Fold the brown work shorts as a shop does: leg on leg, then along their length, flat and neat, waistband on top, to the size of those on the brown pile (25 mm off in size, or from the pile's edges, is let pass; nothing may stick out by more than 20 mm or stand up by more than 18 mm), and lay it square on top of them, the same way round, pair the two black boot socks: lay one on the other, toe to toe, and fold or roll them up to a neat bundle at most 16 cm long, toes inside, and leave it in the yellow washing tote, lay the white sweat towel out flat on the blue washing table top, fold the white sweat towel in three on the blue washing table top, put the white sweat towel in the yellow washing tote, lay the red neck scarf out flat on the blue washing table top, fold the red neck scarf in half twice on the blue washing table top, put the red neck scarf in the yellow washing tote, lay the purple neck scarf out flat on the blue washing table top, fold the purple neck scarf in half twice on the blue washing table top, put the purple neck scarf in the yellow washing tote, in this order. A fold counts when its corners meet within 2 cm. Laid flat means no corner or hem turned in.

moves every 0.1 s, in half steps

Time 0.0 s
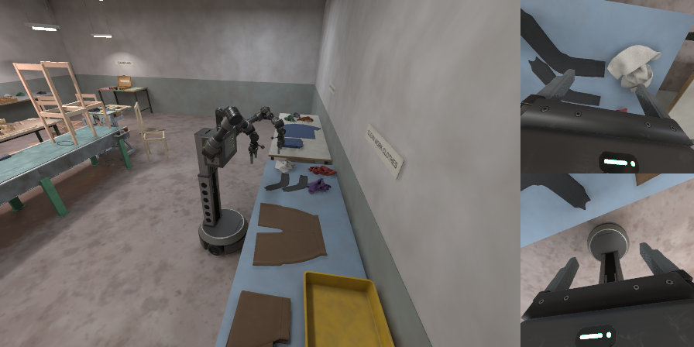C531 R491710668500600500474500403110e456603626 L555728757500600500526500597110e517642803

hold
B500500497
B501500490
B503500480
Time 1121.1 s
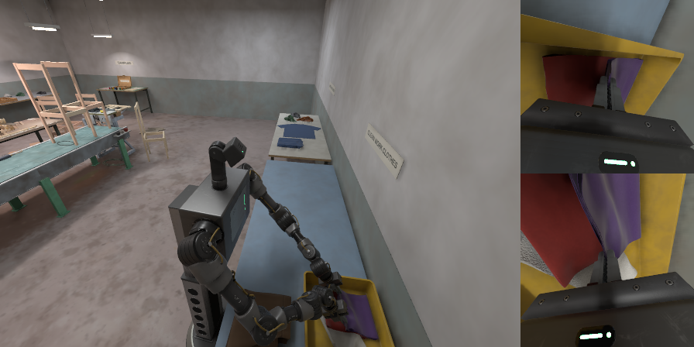C531 R607777382560580491579439488003e507721352 L613779418560580491579440488003e543719490

R494504501500500502500 L492506499
hold
hold
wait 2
R498500498 L498500500
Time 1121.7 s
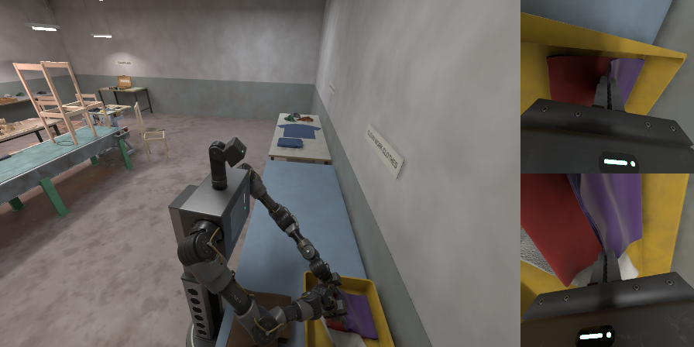C531 R607777382559580491579440488003e506721352 L612779418559580491579440488003e542719490

R496500499
R494502501 L494504501
R492504503 L492506501
R488506502 L488508502
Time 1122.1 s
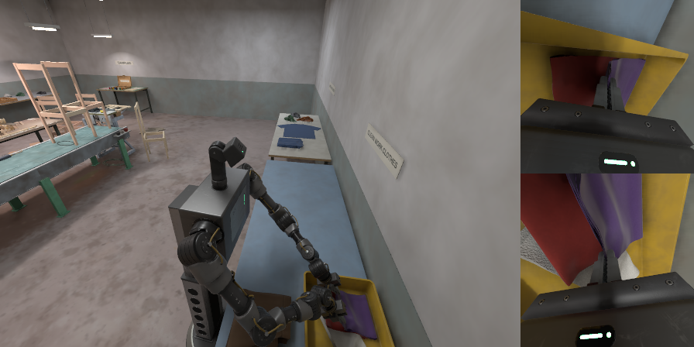C531 R606777382559580491579440488003e506721351 L611780418559580491579440488003e542720490

R486508502 L486508502500498502500
R484508503 L482510503
R482508503500500502500 L482512503
R482508501 L482512503
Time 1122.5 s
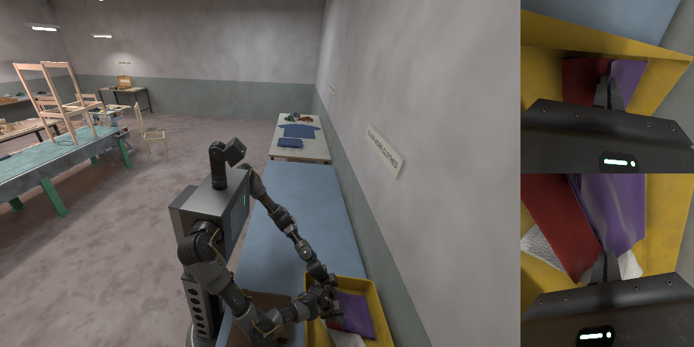C531 R602779383559580491579440488003e503723350 L608782419559580491580440489003e541721491

R484508503 L484510503500502502500
R486508502 L488508502
R490506502500500502500 L492506501
R494504501 L492504501
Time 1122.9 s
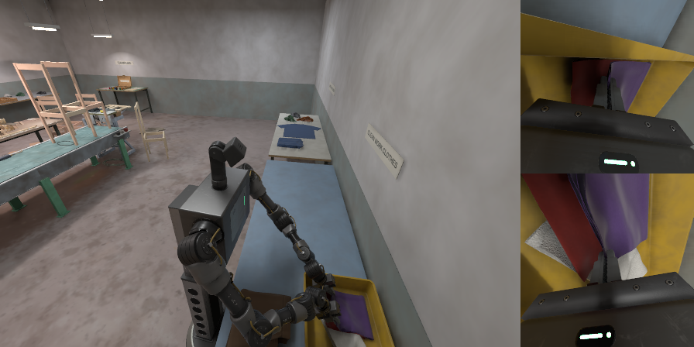C531 R600781383558581491580441488003e501724350 L605784419558581491580441488003e540722492

R496502501
L498502502
hold
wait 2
R502498500500500500510 L502498500500500500510
